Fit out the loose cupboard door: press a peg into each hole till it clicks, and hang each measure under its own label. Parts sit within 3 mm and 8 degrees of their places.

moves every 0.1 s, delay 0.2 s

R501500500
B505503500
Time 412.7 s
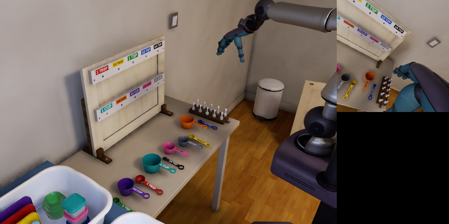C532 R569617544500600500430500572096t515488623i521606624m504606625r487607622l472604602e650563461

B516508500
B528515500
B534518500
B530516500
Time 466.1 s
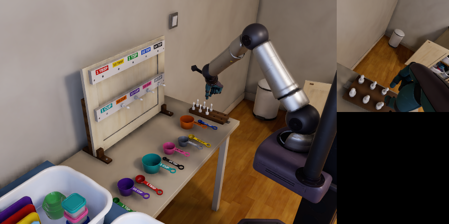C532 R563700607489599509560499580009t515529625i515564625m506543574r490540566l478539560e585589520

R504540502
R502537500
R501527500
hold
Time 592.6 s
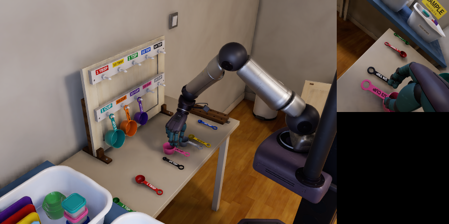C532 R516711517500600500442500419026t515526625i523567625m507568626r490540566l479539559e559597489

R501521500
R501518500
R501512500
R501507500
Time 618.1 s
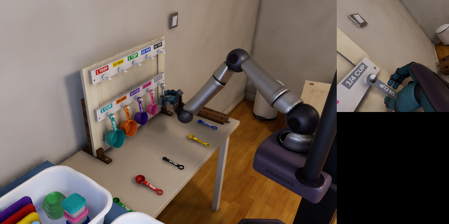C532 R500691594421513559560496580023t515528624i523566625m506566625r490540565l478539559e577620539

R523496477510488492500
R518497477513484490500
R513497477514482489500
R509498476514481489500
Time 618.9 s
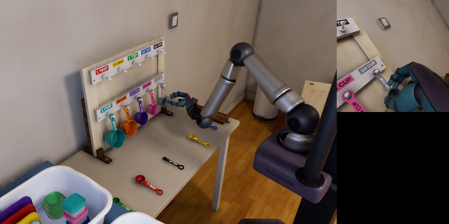C532 R509690580409517538532469590023t515528624i523566625m506566625r490540566l479539560e580612537

R500499468515481488500
R498499466515481489500
R497500464514480489500
R496500463514480489500
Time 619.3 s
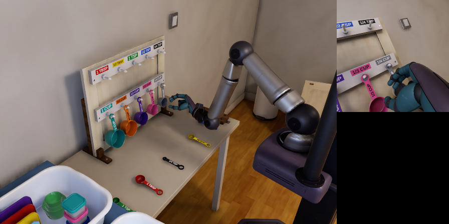C532 R509690570406524522509452587023t515528624i523566625m506566625r490540566l479539560e578610534

R495500462515480489500
R494500460515481489500
R493500459515481489500
R492500458515481489500
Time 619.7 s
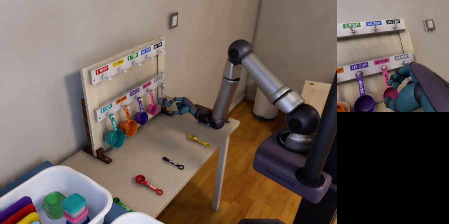C532 R507691557406534507484440578023t515528624i523566625m506566625r490540566l479539560e576607530

R491501457515480489500
R490501456514480490500
R490502455514480490500
R489501454515481490500
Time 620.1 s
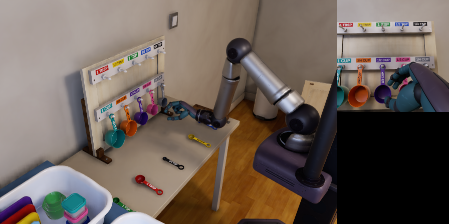C532 R504692544411545494461431562023t515528624i523566625m506566625r490540566l479539560e573604525

R489502454515481489500
R488502453515481489500
R488502453515481489500
R488503453515481489500
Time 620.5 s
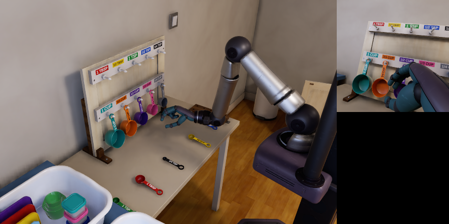C532 R501693529419556484443429540023t515528624i523566625m506566625r490540566l479539560e570600518

R488503453515481490500
R487504453515481490500e494487469
R487504454515481490500e494487468
R487504454515480489500
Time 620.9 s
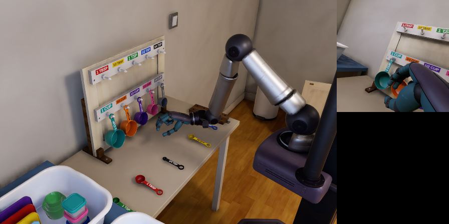C532 R497695514430568479428432516023t515528624i523566625m506566625r490540566l479539560e569595509

R487505455516481489500
R488506456516481489500
R488506457516481490500
R488507458515481490500
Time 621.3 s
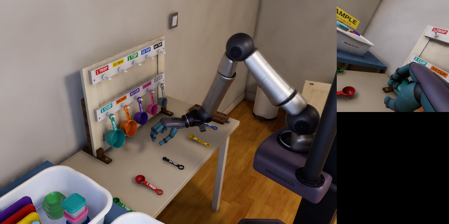C532 R493697500444580478420441489023t515528624i523566625m506566625r490540566l479539560e567591499

R488507460515481490500
R489508461515481490500
R489509463516482489500
R490510466516482489500
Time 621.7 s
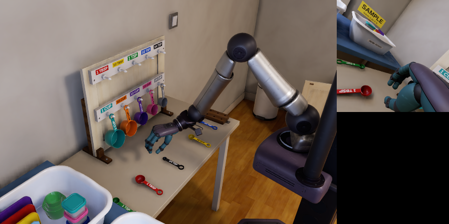C532 R489700487458589481419454463023t515528624i523566625m506566625r490540566l479539560e566589491

R490510468516482490500
R491511471516481490500
R492513473516481490500
R493516476516482490500
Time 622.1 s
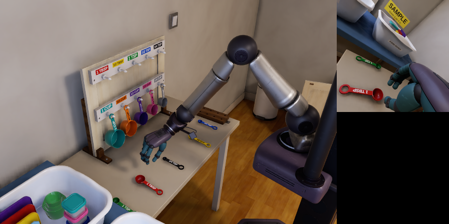C532 R486704476471595490425471441023t515528624i523566625m506566625r490540566l479539560e565589484

R495519479516483490500
R496524484514485491500
R498526490511488493500
R499521495
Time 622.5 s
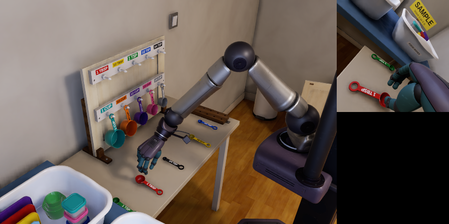C532 R484709469483599502436491424023t515528624i523566625m506566625r490540566l479539560e562592476

hold
hold
R501500499501499500500
hold
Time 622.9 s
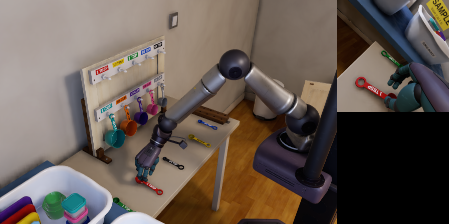C532 R483716468488599508442500418023t515528624i523566625m506566625r490540566l479539560e557597472

hold
hold
R502506500
R502513500
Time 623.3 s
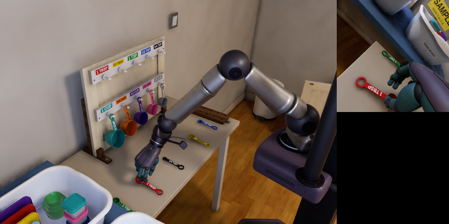C532 R483716467488599509443500418023t515528624i523566625m506566625r490540566l479539560e557597471

R502520500
R501523500
R501522500
R501519500
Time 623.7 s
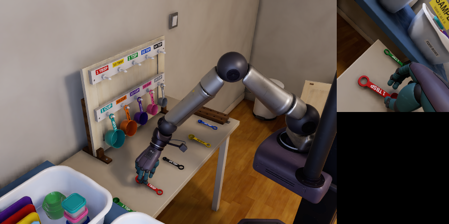C532 R484720467488599509443500418023t515528624i523566625m506566625r490540566l479539560e556599472

R501512500
hold
R501502500
hold
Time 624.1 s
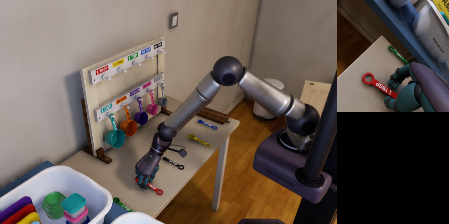C532 R484726467488599509443500418023t515528624i523566625m506566625r490540566l479539560e553603473

hold
hold
Rt500505500i500496500m500495500
hold
Ri500496500m500495500
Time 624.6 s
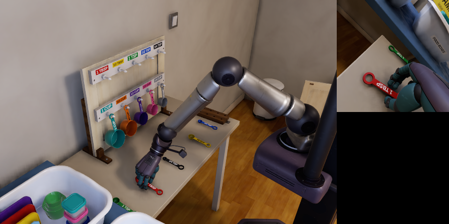C532 R483726467488599509443500418023t515528624i523566625m506566625r490540566l479539560e553603473

Rt500504500i500496500m500495500
Rt500504500i500496500m500495500
Rt500502500i500496500m500497500
Ri500500499
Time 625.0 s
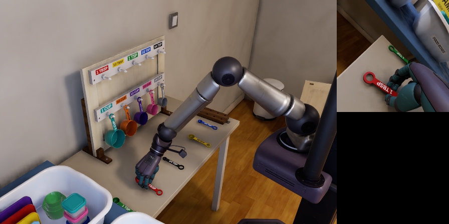C532 R483726467488599509443500418012t515533624i524560625m506560626r490540566l479539560e553603473

Rt501506498i500499499m500497498r500500499l500500499
R502497500t501509497i499498499m500496498r500500497l500500497
R502487500
R501474500499501501500t500507498i499496499r500500497l501500497
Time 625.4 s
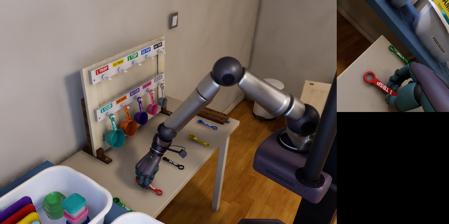C532 R483726467488599509443500418011t515533624i524560625m506558626r490540565l479539559e553603473

R501465501496505503500r500500497
R501462503491509505500r500500497l500500498
R501464505488513507500
R500467507485516509500r500501498l500501498
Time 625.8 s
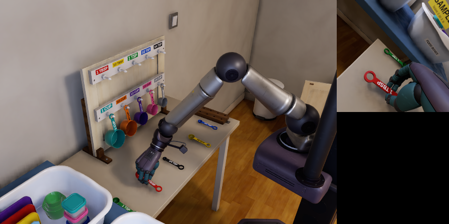C532 R483719467486599507441498420010t516534624i523560625m507558626r490540561l479539556e555599473

R499471508484517510500e514485519
R499473508484518510500
R499475509484518510500r499501499l500501499
R498475510484518511500
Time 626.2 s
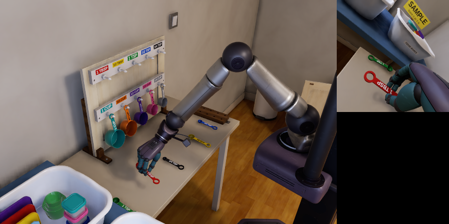C532 R483709469477597495429480432010t515534624i523560625m507558626r491541559l479540553e561593479

R498475511484518511500
R497475512484517511500i500497499r500501499l500500499
R497474512485517511500
R497475513485518510500
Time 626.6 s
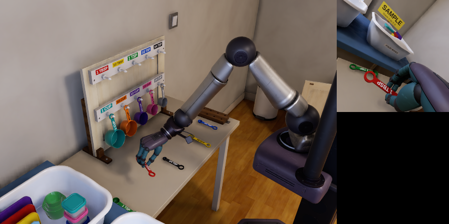C532 R481701471465592484421461452010t515534624i523560625m507558626r490541558l478541553e564590483

R497474513485518511500
R497475513484518511500
R497475514484518511500
R496475514484518511500
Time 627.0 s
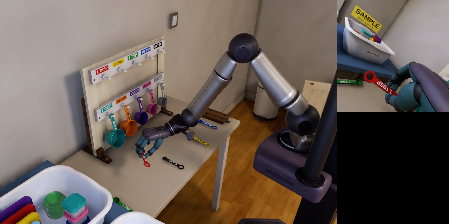C532 R479693475451584477419446475010t515534624i524560625m507558626r490542558l478541552e566588485

R496475514485518511500
R496475514485518511500
R496476514485518511500
R495476514485518511500
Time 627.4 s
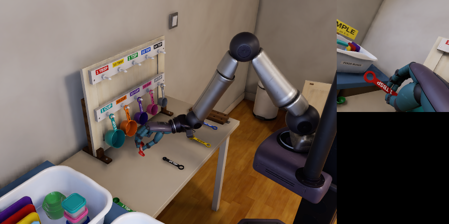C532 R477685479437573475424435501010t515534624i524560625m507558626r490542558l478541552e567587487

R495477514485518511500
R495477515485518511500
R495477515485518512500
R494478515485518512500
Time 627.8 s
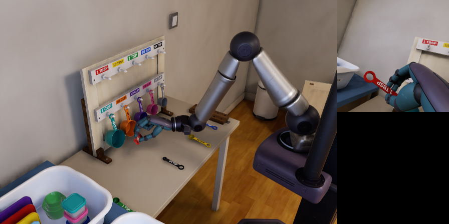C532 R475677484424561477435429526010t515534624i524560625m507558626r490542558l478541552e568587487

R494478514485518512500e496503496
R494479514485517511500e496503495
R494479514485517511500
R494480514485518511500
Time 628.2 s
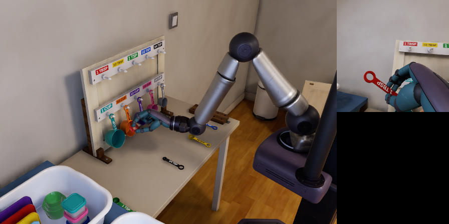C532 R472670489414548484451428549010t515534624i524560625m507558626r490542558l478541552e567587487

R493481514484518512500
R493481513484518512500
R493482514485518512500
R493482513485518512500
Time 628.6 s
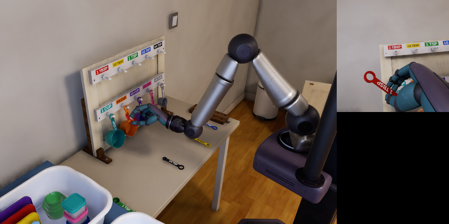C532 R469663493406535494471433568010t515534624i524560625m507558626r490542558l478541552e566588486

R492484513485518511500
R492484513485517512500t499507498m499495498
R491485512485517512500
R491486512485517512500
